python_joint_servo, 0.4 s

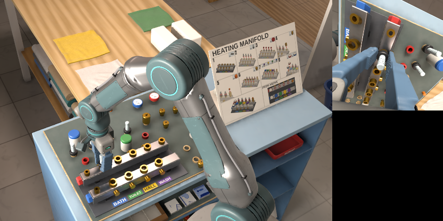R joints -22 28 114 1 38 109, 484 190 78, 0 1 -100, 100 6 0, 25. Torso joints 214. Base. Camera -330 502 1172, 59 -40 -70, -52 -85 5
arm.servo_j([-0.392, 0.494, 1.983, 0.012, 0.663, 1.898])
arm.gripper.move(0.025)
torso.move(0.214)
base.move(0.000, 0.000, 0.000)

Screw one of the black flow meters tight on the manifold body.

arm.servo_j([-0.379, 0.486, 1.999, 0.010, 0.663, 2.654])
arm.gripper.move(0.018)
